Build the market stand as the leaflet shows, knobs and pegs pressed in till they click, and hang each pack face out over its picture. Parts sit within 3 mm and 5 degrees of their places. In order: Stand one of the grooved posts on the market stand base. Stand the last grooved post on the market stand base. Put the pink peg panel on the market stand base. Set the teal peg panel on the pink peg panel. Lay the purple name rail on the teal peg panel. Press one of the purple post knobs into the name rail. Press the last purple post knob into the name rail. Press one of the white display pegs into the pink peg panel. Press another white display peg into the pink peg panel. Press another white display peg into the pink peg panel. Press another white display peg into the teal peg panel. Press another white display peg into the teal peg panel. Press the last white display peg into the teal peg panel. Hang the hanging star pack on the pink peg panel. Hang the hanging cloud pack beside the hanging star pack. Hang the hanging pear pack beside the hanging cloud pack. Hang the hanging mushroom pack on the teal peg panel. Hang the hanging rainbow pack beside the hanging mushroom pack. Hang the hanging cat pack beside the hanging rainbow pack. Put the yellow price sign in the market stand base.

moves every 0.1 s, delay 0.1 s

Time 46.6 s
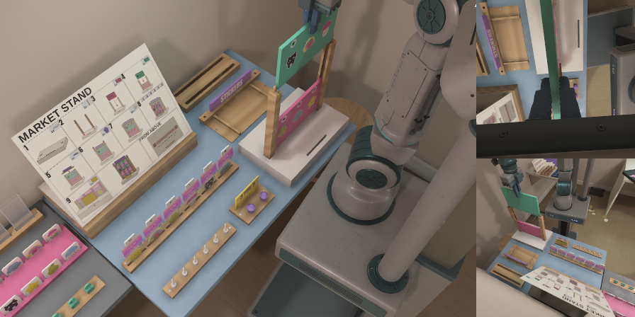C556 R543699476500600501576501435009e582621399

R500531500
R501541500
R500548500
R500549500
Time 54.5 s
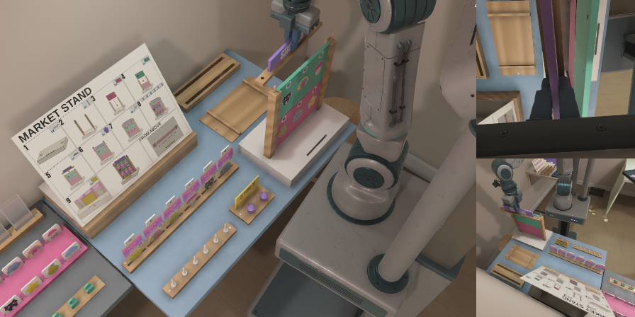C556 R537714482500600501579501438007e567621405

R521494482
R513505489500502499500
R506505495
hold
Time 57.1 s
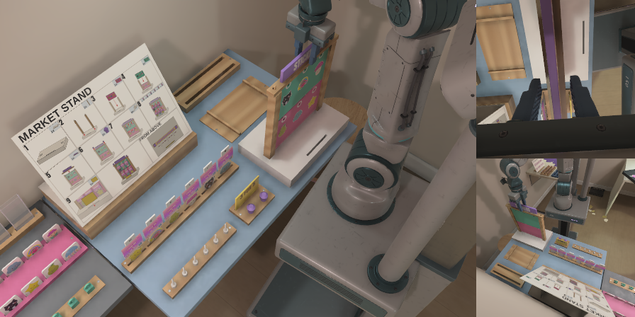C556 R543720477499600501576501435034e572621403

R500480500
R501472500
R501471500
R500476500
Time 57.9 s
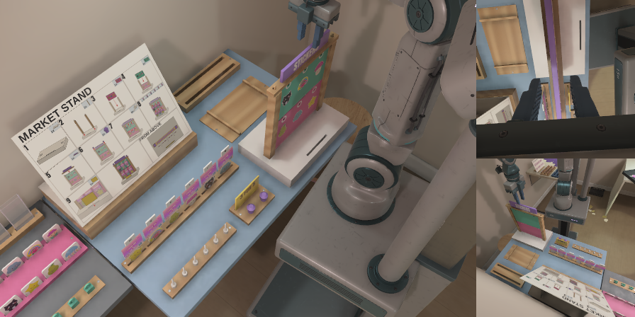C556 R543706476499600501576501435034e579620400

B497500498
B490500490
B479500479
B466501466
B455502455
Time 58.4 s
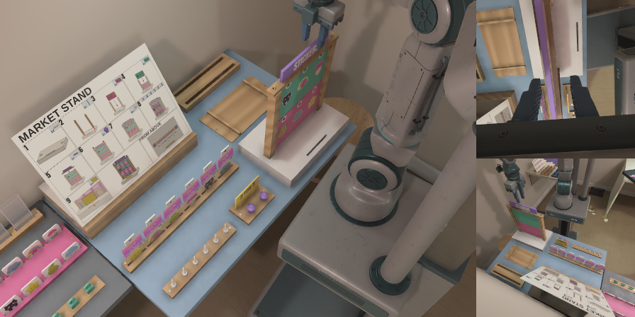C556 R550707475500600501574501432034e585620396

R502499499 B446503446
B439503440
R501500500 B433504436
B430504432
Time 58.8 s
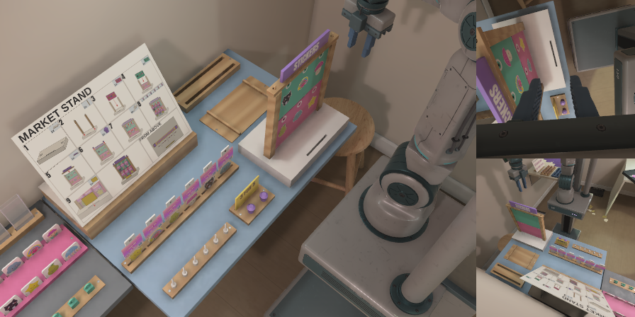C556 R582707466500600501562501422034e606620381

B428505430
B429505432
B431504434
B437504440
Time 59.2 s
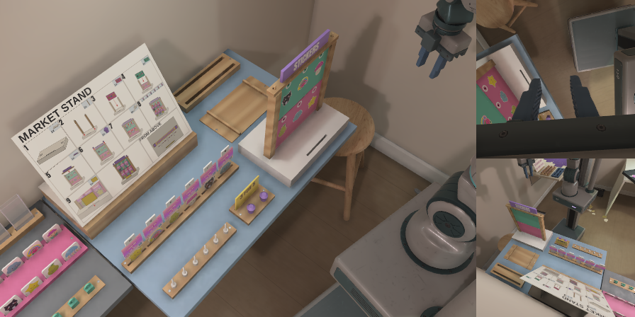C556 R620707447500600501546501411034e626620360

B443503446
B452503452
R499500501 B461502464
B472501474
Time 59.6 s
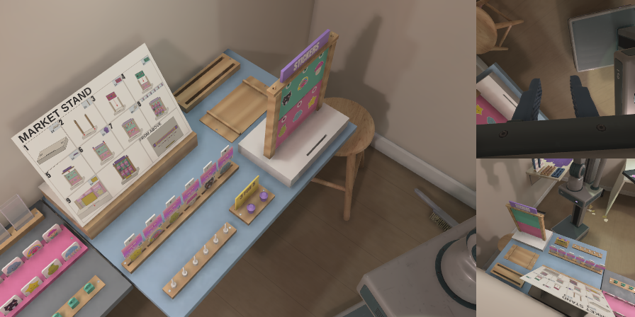C556 R647706427500600501532501405034e639620342

B484501487
R498500501
hold
hold
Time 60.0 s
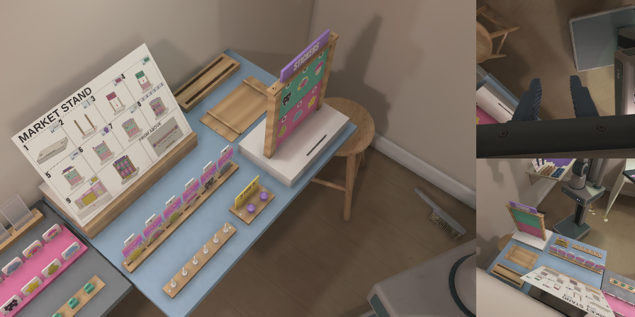C556 R652706422500600501529501404034e641620338

hold
hold
hold
hold
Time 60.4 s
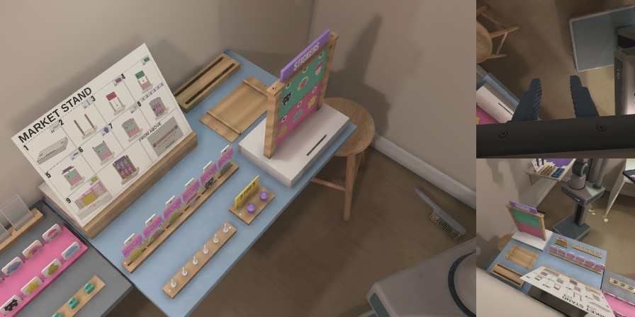C556 R652706422500600501528501404034e641620338

hold
R492505499500496500500 B500500500
R482510498501492500500
R469517497501487500500
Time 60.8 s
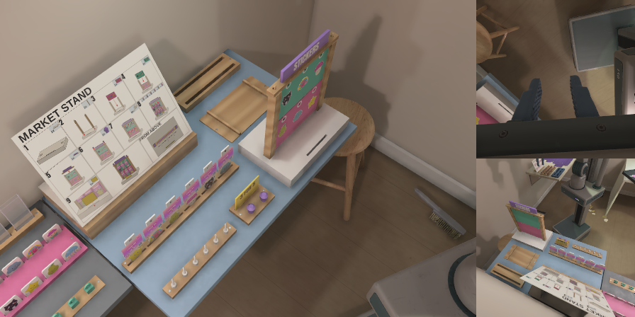C556 R650708422500600501531501405034e641620338

R461521496502483500500
R456524496502481499500
R455525496502481499500
R455525495502480500500
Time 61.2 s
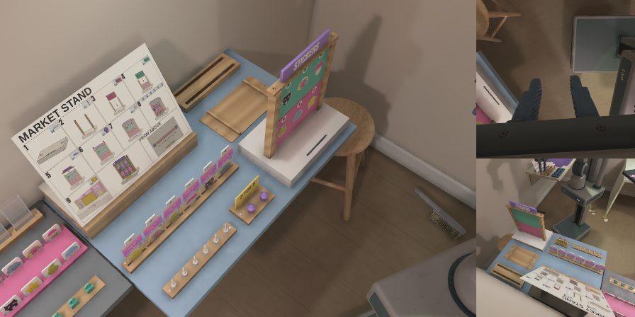C556 R634716420500600504552503415034e639620339

R455525495502480500500
R454525495502480500500
R454525496502480500500
R454525496502480500500
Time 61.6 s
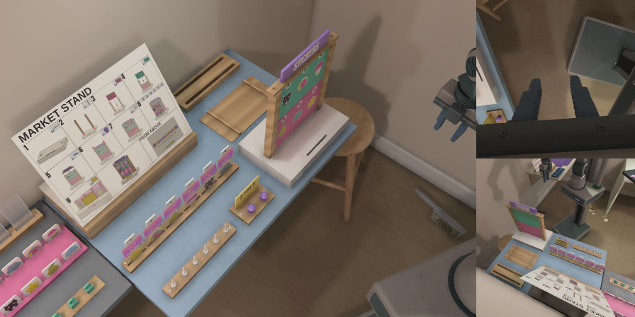C556 R616727419500600507574505433034e634621343

R455525496502480500500
R455525495502481500500
R455525496502481500500
R454524496502480500500
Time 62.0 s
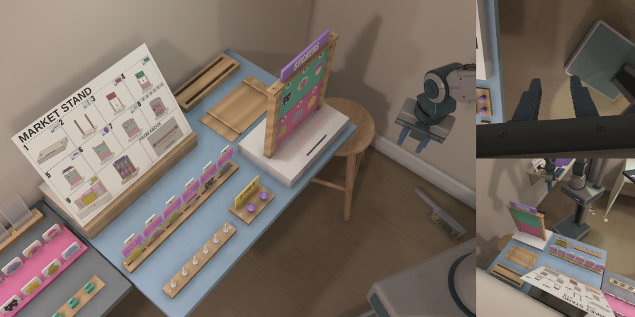C556 R597737417498600509590505456034e624622350

R454525496502480500500
R454525495502480500500
R455525495502480500500
R454524495502480500500
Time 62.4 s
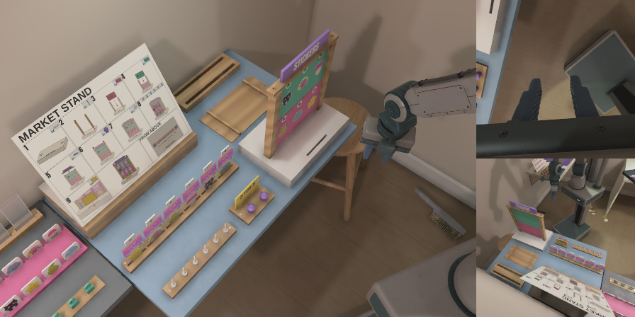C556 R578747415496599511598505483034e612626358

R454525496502480500500
R454525495502480500500
R454525495502480500500
R454524495502481500500
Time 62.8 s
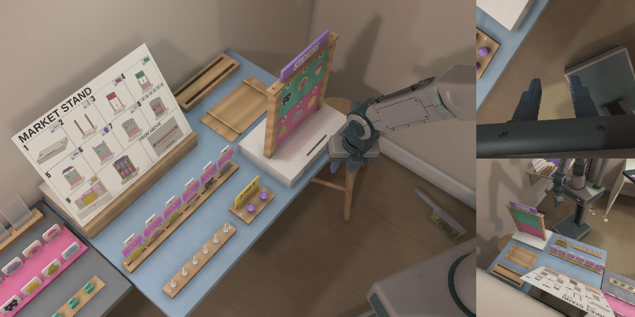C556 R560758413494599512599505511034e598632364

R454524495502481500500
R455525495502480500500
R454525495502480501500
R454525495502480500500
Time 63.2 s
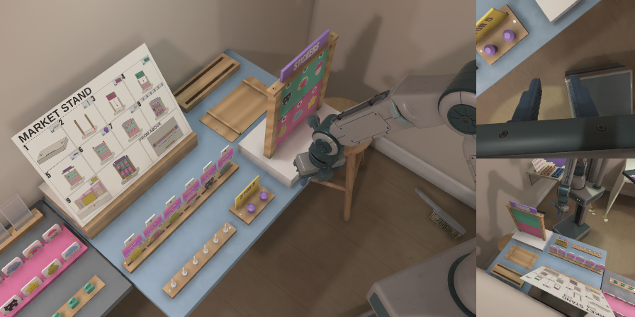C556 R541768411491599513593504538034e586641369

R454524495502480500500
R454525495502480500500
R455525495502481500500
R457527495502482500500
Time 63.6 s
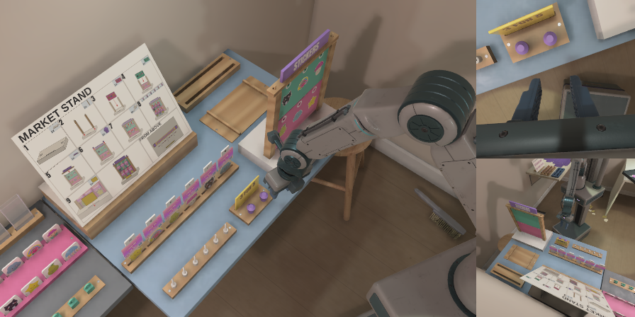C556 R522778409488599512579502562034e574652373

R461528495502483500500
R474528497501489500500
R487524499500494500500
R497514500500498501500
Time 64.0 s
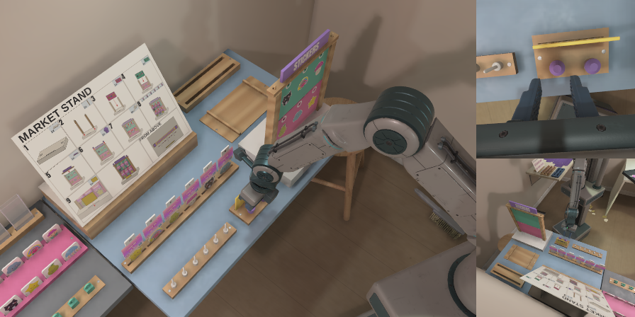C556 R509789407487598512565500576034e565663375

R500505500
hold
hold
R500501506500501500500
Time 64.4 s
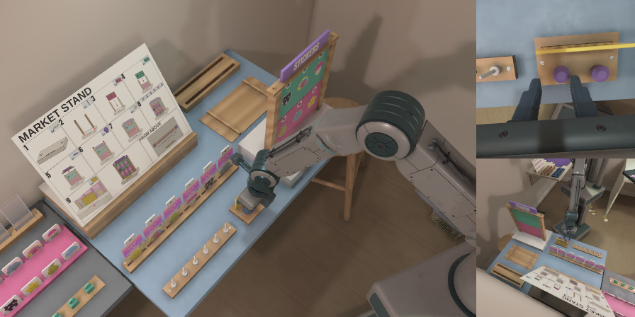C556 R508792407486598511564500577034e565664376

R499501511500502500500
R499501510
hold
hold
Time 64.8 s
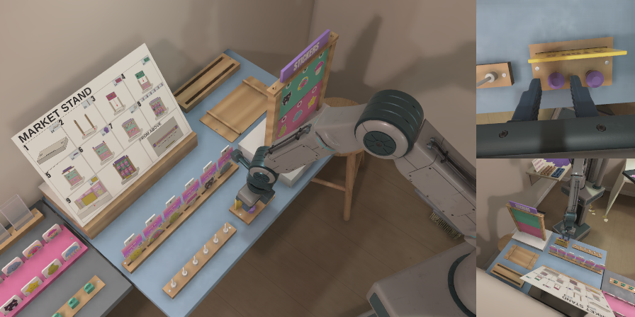C556 R508792410486598512565501576034e565665378

hold
hold
R500508500
R500516499
R500522499
